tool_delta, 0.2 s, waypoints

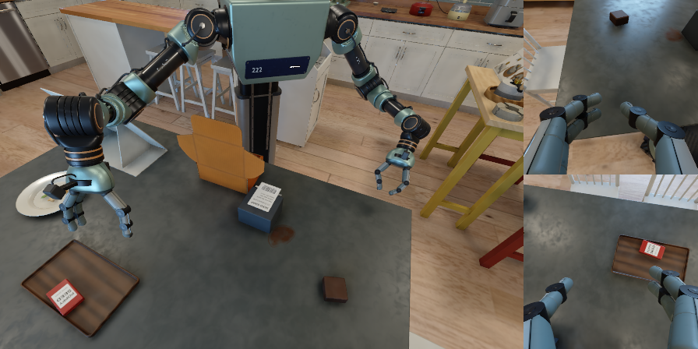R -333 455 301, -3 93 -37, -98 4 18, 104, tips 0 -61 146, 12 60 147, -12 60 147. L 460 623 588, -39 71 -59, -83 1 55, 25, tips 0 21 145, 12 -20 147, -12 -20 147. Base. Camera 1469, 2 69 72, 100 -3 0

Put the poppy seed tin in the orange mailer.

R511537546486515510501t500500500i500501500m500500500 L500501500501500500499t500501500i500500500m500500500 B500500500
